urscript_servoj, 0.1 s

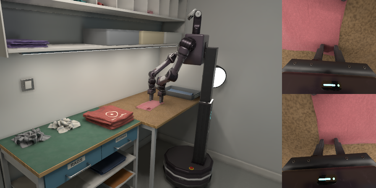R joints 58 -2 -114 37 -52 -4 -41, 485 -47 815, 0 0 -100, 9 100 0, 31. L joints 19 2 -55 62 -42 -65 87, 363 -37 814, 0 0 -100, -9 -100 0, 30. Torso joints 942. Base. Camera -386 2009 1517, 42 -86 -28, -89 -45 3
servoj([1.0118, -0.0283, -1.9854, 0.6445, -0.8999, -0.0618, -0.7096]) # right
rq_move(183) # right
servoj([0.3315, 0.0407, -0.9558, 1.0754, -0.7333, -1.1346, 1.5224]) # left
rq_move(185) # left
set_torso([0.942])
set_base([0.000, 0.000, 0.0000])

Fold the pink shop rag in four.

servoj([1.0038, -0.0322, -1.9872, 0.6268, -0.8899, -0.0490, -0.7197]) # right
rq_move(190) # right
servoj([0.3334, 0.0413, -0.9614, 1.0659, -0.7253, -1.1247, 1.5177]) # left
rq_move(192) # left
set_torso([0.941])
set_base([0.000, 0.000, -0.0004])
